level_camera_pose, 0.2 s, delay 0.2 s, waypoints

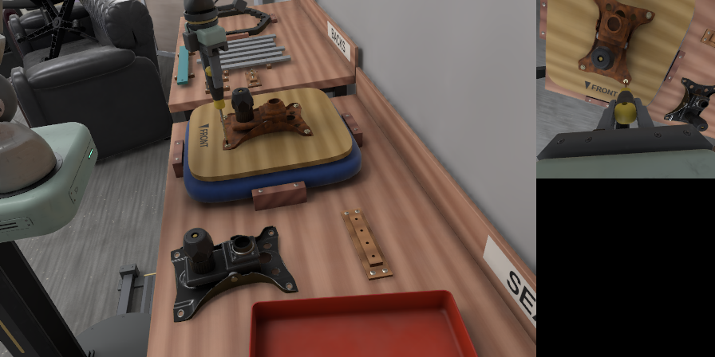R -164 368 916, 0 100 0, 52 0 -86, 31. Base. Camera 624, -7 58 81, 99 11 0
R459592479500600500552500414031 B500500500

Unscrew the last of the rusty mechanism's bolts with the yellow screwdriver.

R459592478500600500599500488021
